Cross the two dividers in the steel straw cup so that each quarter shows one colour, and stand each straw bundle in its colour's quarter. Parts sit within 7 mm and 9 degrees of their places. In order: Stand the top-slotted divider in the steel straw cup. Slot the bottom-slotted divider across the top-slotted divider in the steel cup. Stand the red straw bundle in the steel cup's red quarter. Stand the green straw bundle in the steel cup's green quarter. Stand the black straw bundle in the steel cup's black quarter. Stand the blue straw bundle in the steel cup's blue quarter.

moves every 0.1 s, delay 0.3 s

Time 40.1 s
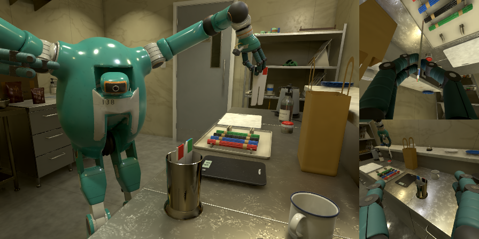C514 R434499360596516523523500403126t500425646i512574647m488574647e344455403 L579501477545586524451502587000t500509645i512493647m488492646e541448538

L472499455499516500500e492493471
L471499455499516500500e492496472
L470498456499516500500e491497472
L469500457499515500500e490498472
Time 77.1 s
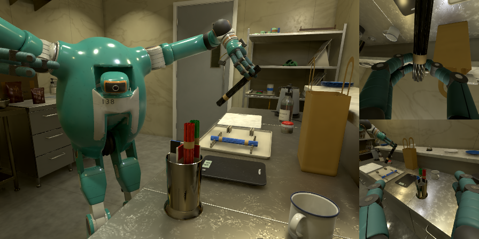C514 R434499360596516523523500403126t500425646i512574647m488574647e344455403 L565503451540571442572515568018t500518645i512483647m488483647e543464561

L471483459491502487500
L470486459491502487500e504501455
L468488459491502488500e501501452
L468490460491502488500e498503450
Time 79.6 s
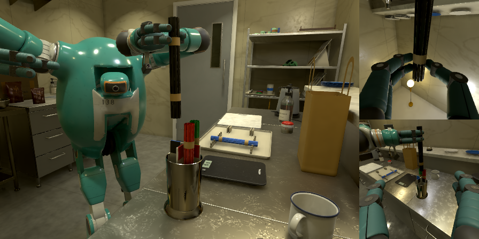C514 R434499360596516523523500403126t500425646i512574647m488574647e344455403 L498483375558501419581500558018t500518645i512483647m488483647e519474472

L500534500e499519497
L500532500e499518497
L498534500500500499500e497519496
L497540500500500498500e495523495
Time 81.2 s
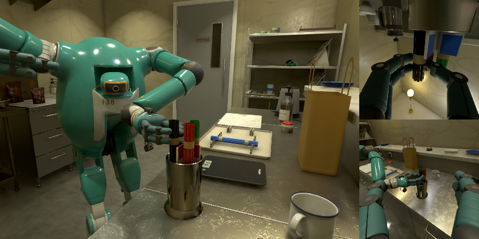C514 R434499360596516523523500403126t500425646i512574647m488574647e344455403 L498538376558501419581500558018t500518645i512483647m488483647e514505469

Lt500493498i500506498m500505498
Lt500498499i500502499m500502499
Lt500501500i500499500m500499500
Lt500502500i500498500m500498500
Lt500503500i500497500m500497500
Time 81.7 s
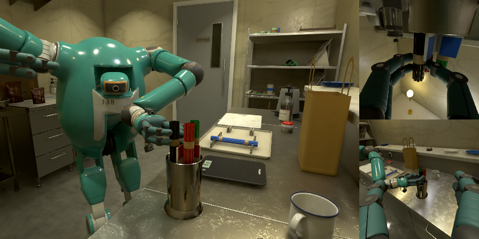C514 R434499360596516523523500403126t500425646i512574647m488574647e344455403 L498538376558502419581501558019t500519645i512483647m488483647e514505470

hold
Lt500501500i500497500m500497500
Lm500498500
L499499502t500501500
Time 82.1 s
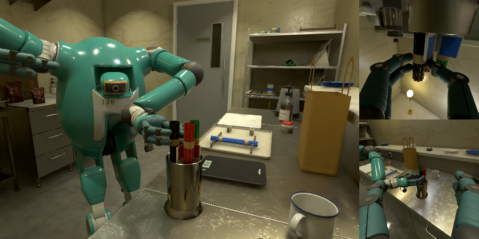C514 R434499360596516523523500403126t500425646i512574647m488574647e344455403 L498538376558502419581501558023t500521645i512481647m488481647e514505470

L494497508
L489495516
L484492527
L485491536e509495505
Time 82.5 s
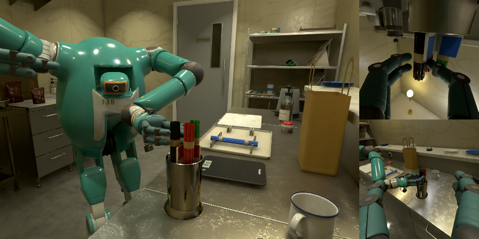C514 R434499360596516523523500403126t500425646i512574647m488574647e344455403 L498538376558502419581501558027t500522645i512478647m488478647e514505470

L501493541502500501500e520492513
L521497542505499503500t500502500i500498500m500498500e532490524
L535501540508498507500e538488533
L540503537510498509500e539485540
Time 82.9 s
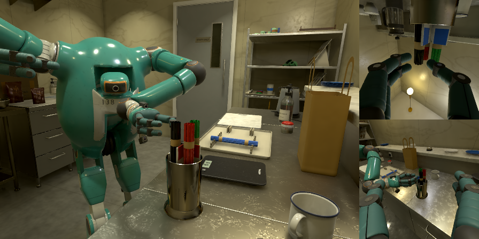C514 R434499360596516523523500403126t500425646i512574647m488574647e344455403 L492535387558502418582501558028t500523645i512478647m488478647e517504471

L542504536512499511500e538482545
L542505535512498512500e535479549
L542506534512498513500e530479552
L542504534512498514500e526476556
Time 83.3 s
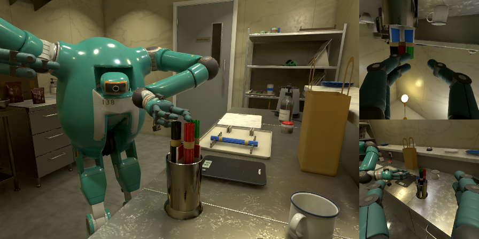C514 R434499360596516523523500403126t500425646i512574647m488574647e344455403 L505535404558516420581501559031t500525645i512476647m488476647e532498485

L542506535512498515500e521476558
L541506535511498515500e515475559
L539506536510498515500e508475558
L538505537510497516500
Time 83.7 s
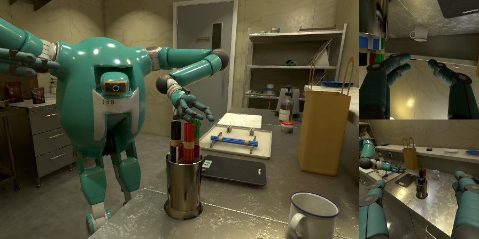C514 R434499360596516523523500403126t500425646i512574647m488574647e344455403 L523538419554542427579505562032t500525645i512476647m488476647e546489507

L537505538510497516500
L536506538509497517500
L534506538508497517500
L533506538507497517500
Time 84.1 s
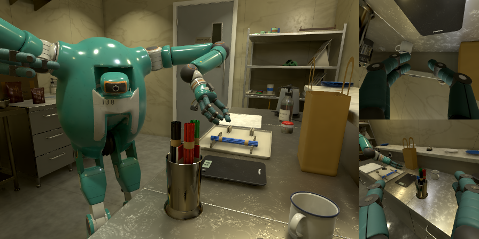C514 R434499360596516523523500403126t500425646i512574647m488574647e344455403 L541541435545564438574512566032t500525645i512476647m488476647e551478533

L531507538506496517500
L530507539506496518500
L529507540506496518500
L529508540506495518500
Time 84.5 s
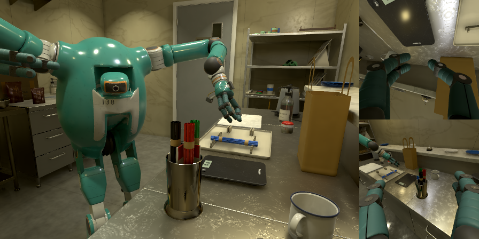C514 R434499360596516523523500403126t500425646i512574647m488574647e344455403 L556544452529581448567522571032t500525645i512476647m488476647e548472552

L527510540505495518500
L525512539504495518500
L525518538503496517500
L524525536502496515500
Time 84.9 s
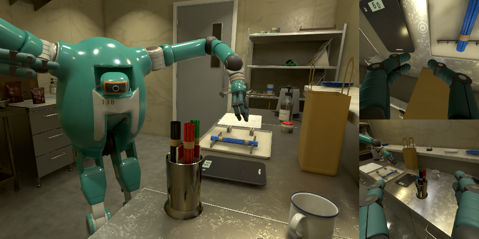C514 R434499360596516523523500403126t500425646i512574647m488574647e344455403 L568548470509590458554531578032t500525645i512476647m488476647e545470563

L519532526502497511500e506510490
L514535514501498506500
L507530504
L502522500
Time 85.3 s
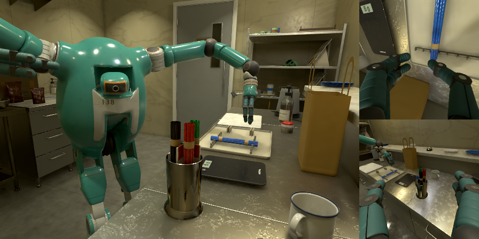C514 R434499360596516523523500403126t500425646i512574647m488574647e344455403 L579555487489592462540539583032t500525645i512476647m488476647e545473565

L500510499500500500500
hold
hold
L499507497501500500500
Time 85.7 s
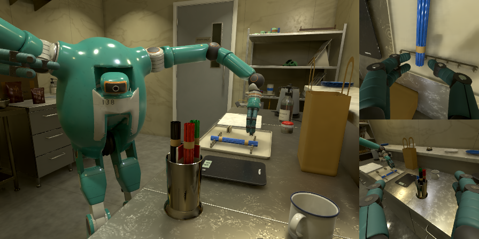C514 R434499360596516523523500403126t500425646i512574647m488574647e344455403 L583568490484591462536541584032t500525645i512476647m488476647e547478560

L498515494501500501500
L498519492501501501500
L498519492
L498515494
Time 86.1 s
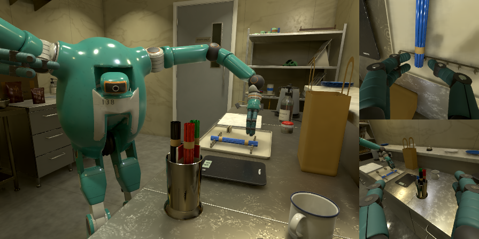C514 R434499360596516523523500403126t500425646i512574647m488574647e344455403 L582570490484591463536541584032t500525645i512476647m488476647e548479559

L498511496
L498507497
L499504499
hold
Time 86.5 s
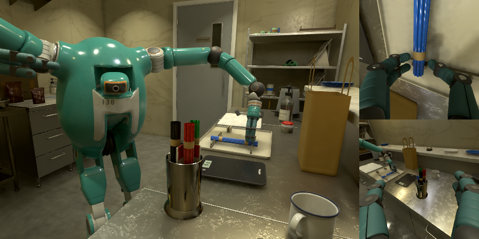C514 R434499360596516523523500403126t500425646i512574647m488574647e344455403 L581578487483592464536540584032t500525645i512476647m488476647e549483555

hold
Lt500496500i500505500m500505500
Lt500488500i500512500m500512500
Lt500496500i500502500m500502500
L500500500t500498499i500501499m500502499
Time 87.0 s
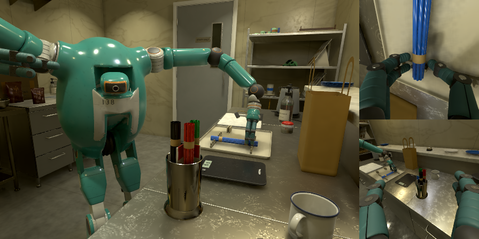C514 R434499360596516523523500403126t500425646i512574647m488574647e344455403 L581580486483592464536540584032t500525645i512476647m488476647e549484554

L500499501t500499498i500502498m500502498
L500492500t500493498i500507498m500508498
L500481500t500492498i500507498
L499468498t500492498
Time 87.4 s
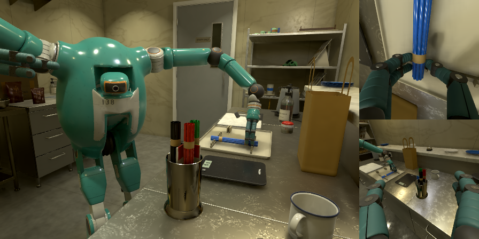C514 R434499360596516523523500403126t500425646i512574647m488574647e344455403 L581579486483592464536540584022t500520645i512480647m488480647e549484554

L497458496500501498500t500491497i500507498m500507498
L495452491499503494500
L493449487498505491500e492476512
L491449484498507488500
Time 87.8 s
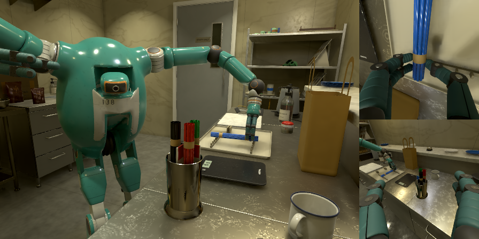C514 R434499360596516523523500403126t500425646i512574647m488574647e344455403 L581572486483592464536540584019t500518645i512482646m488482647e548481557

L490451481497508485500
L488454478496508484500
L487456476495508484500
L486458474494508484500
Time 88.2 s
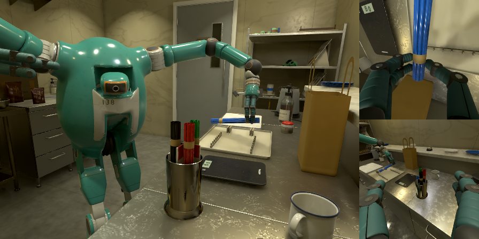C514 R434499360596516523523500403126t500425646i512574647m488574647e344455403 L578550481493592462547537580019t500518645i512482646m488482646e545471562

L485459472493508484500
L484459471493507484500
L483460470492507484500
L482462469491507485500
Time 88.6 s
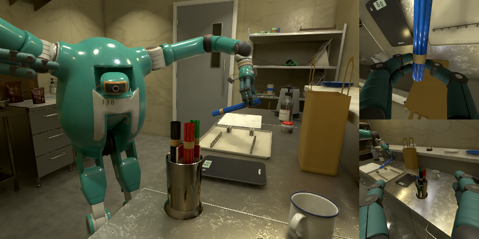C514 R434499360596516523523500403126t500425646i512574647m488574647e344455403 L573531470510589455564528571019t500518645i512482646m488482646e542466566

L481463467491507485500
L479465465490507486500e504492486
L477468464489506486500
L475472463488506486500
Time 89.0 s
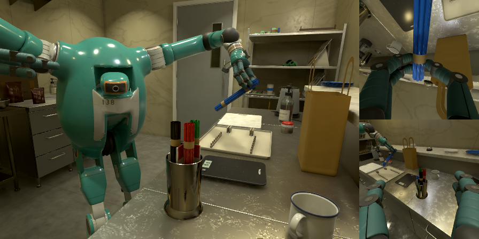C514 R434499360596516523523500403126t500425646i512574647m488574647e344455403 L566513457525578443577519561019t500518645i512482646m488482646e542464564

L473478462488506487500
L472479460487506488500
L470481460487506488500
L468484460486505489500e507503464
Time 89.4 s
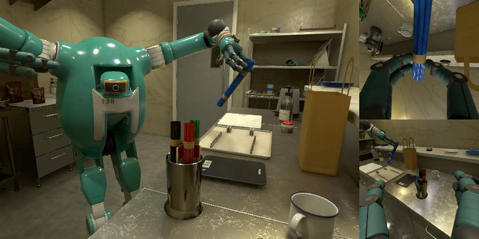C514 R434499360596516523523500403126t500425646i512574647m488574647e344455403 L557498441534561429586511550019t500518645i512482646m488482646e544462557

L467487460486505490500
L465489461486505490500
L464489461484505491500
L463494462485504493500
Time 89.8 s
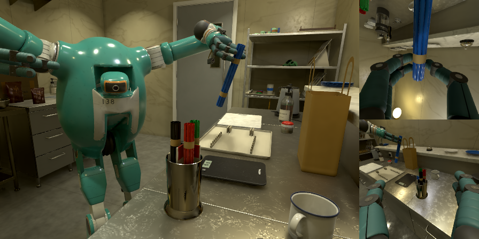C514 R434499360596516523523500403126t500425646i512574647m488574647e344455403 L543489423536540416591504541019t500518645i512482646m488482646e547463543

L462495463486504494500
L459495465489503495500e491516450
L458498467492502496500e486511450
L462497468495502497500e483507454
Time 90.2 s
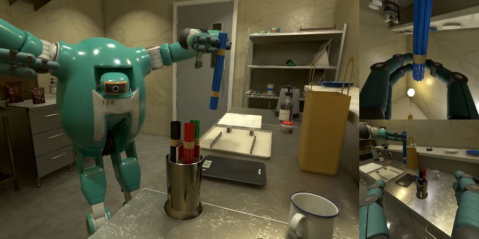C514 R434499360596516523523500403126t500425646i512574647m488574647e343456403 L527485406534516407594501534019t500518645i512482646m488482646e548470523

L470500469497501499500e483506460
L479499475
L486500483
L494500492
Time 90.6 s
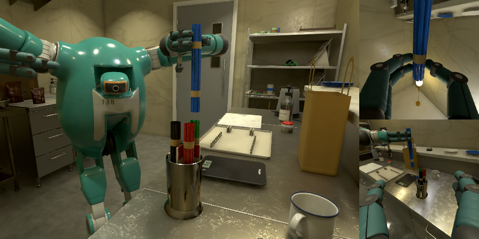C514 R434499360596516523523500403126t500425646i512574647m488574647e344455403 L510483391530502405595500530019t500518645i512482646m488482646e543475502

hold
L500500500
hold
L500501500
